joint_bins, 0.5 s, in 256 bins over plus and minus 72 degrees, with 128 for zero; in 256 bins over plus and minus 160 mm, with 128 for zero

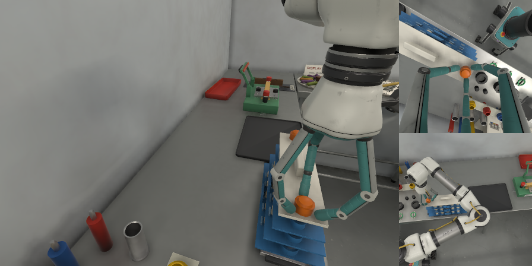R joints 96 71 -75 120 -83 103 137, 411 -274 145, 0 0 -100, -5 100 0, 33, tips 0 -23 198, 20 11 199, -19 13 199. Torso joints 262. Base. Camera 474 -6 414, 35 -78 -52, -92 -40 -2

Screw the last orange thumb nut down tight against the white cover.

133 126 131 125 133 135 129 56 128 126 129 129 129 128 126 128 128 128 128 128 128
